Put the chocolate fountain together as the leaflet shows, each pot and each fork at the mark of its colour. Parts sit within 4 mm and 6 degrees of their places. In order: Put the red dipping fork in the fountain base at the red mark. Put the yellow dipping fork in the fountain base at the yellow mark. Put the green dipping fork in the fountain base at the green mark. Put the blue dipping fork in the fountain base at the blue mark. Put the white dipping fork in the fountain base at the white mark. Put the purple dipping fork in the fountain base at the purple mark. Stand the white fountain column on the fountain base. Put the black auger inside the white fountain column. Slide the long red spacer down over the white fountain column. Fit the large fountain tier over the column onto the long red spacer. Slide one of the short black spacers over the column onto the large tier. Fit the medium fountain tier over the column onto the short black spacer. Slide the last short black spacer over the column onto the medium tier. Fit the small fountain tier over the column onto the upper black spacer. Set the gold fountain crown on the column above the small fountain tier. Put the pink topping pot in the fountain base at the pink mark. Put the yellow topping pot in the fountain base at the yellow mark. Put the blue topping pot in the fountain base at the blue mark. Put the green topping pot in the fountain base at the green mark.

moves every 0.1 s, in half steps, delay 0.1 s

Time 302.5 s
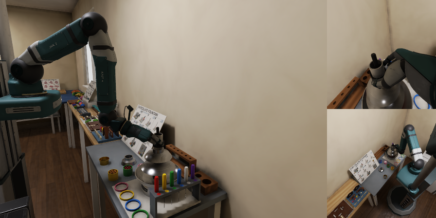C513 R493585449563562547561499420028t515516624i515574625m506545563e435467447

R500506500
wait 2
Rt500512499i501487498
R500502500t500504500i500496500
Rt500499500i500501500
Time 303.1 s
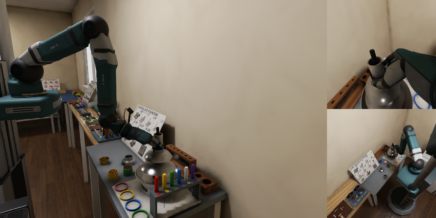C513 R493585449563562547561499420029t515516624i515574625m506545563e435468447

Rt500497500i500503500
Rt500495500i500505500
R497498497t500489500i500513500m500499505
R485488489500504500500t500492500i500511500m500499506
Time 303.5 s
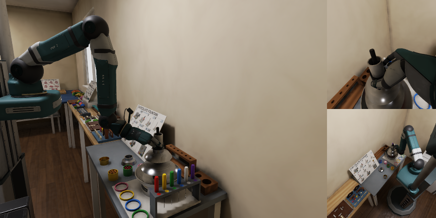C513 R493586449563562547560499420038t515510625i515581626m506545564e435468447

R470474477500506500500t500496500i500507500m500500506
R452456465500510500500i500501500m500500506
R439442459500512500500m500500505
R432444473500510500500m500499504
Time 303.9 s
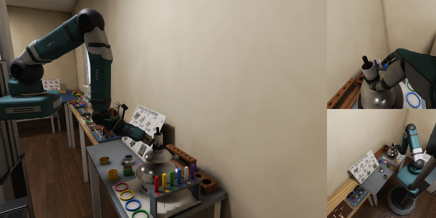C513 R484577443566562543556499417045t515506624i515588626m506544572e430459443

R433460498500504500500
R446496543500492500500m500500501
R459532578500482500500
R467550597500478500500
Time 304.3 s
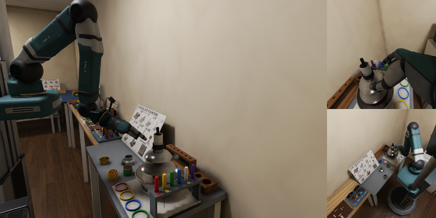C513 R472575449564562546559499419044t515506624i515588626m506543574e429458446

R468554600500476500500
R466552601502474499500
R466552601502474499500
R466552601501472502500
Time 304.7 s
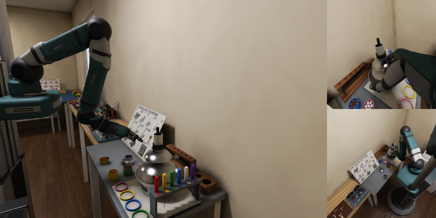C513 R465586469555562557572499431044t515506624i515588626m506544574e437471459

R466554601501472502500
R466552601500470500500
R466552601500470500500
R466552599500470500500
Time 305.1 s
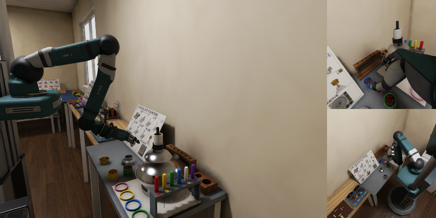C513 R457597490542562566585499447044t515506624i515588626m506544574e439484476

R467554597502472499500
R469562587503474501500
R475568574501478502500
R481574555500484500500
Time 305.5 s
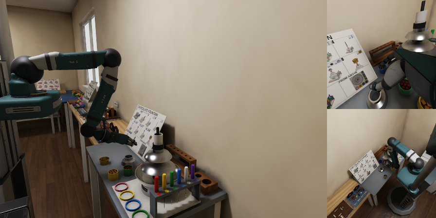C513 R451610508529562573593500463044t515506624i515588626m506544574e436497491

R487574537500488500500
R491564521
R497548510
R499526503
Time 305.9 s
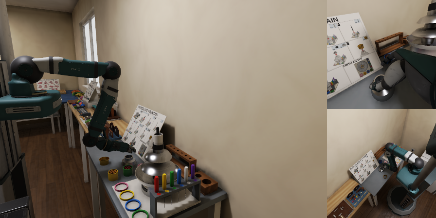C513 R449623513525561575595500468044t515506624i515588626m506544574e435511496

hold
hold
hold
hold
R500520500500500500500t500504500i500497500
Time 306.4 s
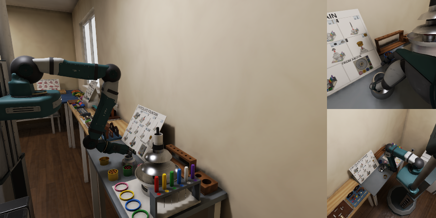C513 R449624513525562575595500468044t515506624i515588626m506544574e435511496

R499540498
R499542498t500504500i500497500
R499530498t500504500i500497500
R500516500i500497500
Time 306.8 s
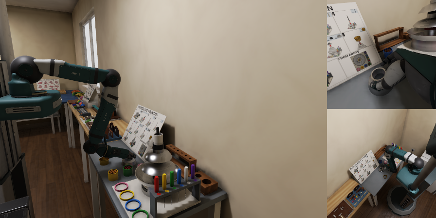C513 R448632513525562575595500468038t515510625i515584626m506544574e434519495

Rt500503500i500496500
Rt500503500i500496500
Rt500503500i500496500
Rt500503500i500495500
Rt500504500i500495500
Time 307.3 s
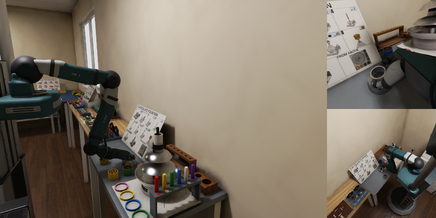C513 R449632513525562575595500468031t515515624i515578626m506544574e434519495

Rt500504500i500494500
Rt500501500i500498500
Rt501507499i501491498m500500499
Rt501514498i501485497m500500497
Rt501519497i502481496
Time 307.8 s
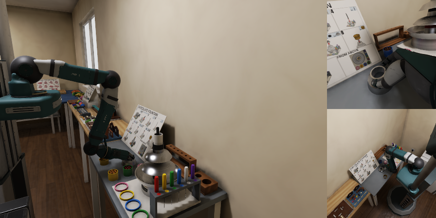C513 R449632513525562575595500468028t515516624i515574625m506544573e434519495

Ri502483496m500500497
R499496498t501520496i502481496m500500497
R501480497m500500497
R505458496500502500500m500500497
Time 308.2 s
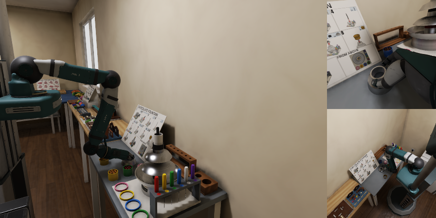C513 R448631513525562575595500468027t515517624i515574625m506544569e434518495

R516430485500506500500
R528412474500510500500m500500497
R541408463500514500500
R550412453500516500500
